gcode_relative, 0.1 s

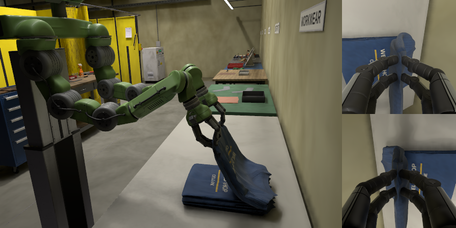R 706 -97 1078, 47 1 -88, -88 -3 -47, 0, tips 18 -9 148, 18 8 147, -18 9 146, -18 -9 147. L 700 119 1077, 48 2 -88, 88 2 48, 1, tips 18 10 146, 18 -8 146, -18 -9 147, -18 10 147. Base. Camera 838 -982 1448, -30 91 -28, 95 30 -5

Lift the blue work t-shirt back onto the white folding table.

T1 G91 G1 X-1.7 Y-0.1 Z11.0 A0.1 B-0.4 C-0.3 S0.0
T2 G91 G1 X-0.1 Y-1.0 Z10.6 A0.1 B-0.5 C-0.4 S0.0
